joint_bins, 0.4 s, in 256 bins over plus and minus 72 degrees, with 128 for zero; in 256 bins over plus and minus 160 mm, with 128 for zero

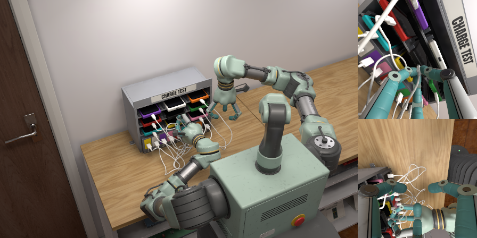R joints 86 31 -71 100 142 -138 -24, 498 -146 202, 0 0 -100, -82 57 0, 48, tips 0 -32 132, 28 16 132, -28 16 132. L joints 40 9 -66 106 -8 -100 -81, 605 1 154, 99 5 -9, 9 2 100, 1, tips 0 13 145, 4 -3 145, -5 -4 143. Torso joints 392. Base. Camera -544 495 1253, 69 -30 -66, -42 -91 -3

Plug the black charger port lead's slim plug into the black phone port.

127 128 128 127 128 128 127 86 128 128 128 128 128 128 128 128 128 132 128 127 121 129 133 130 82 128 128 128 128 128 128 128 128 128 129 128 128 128
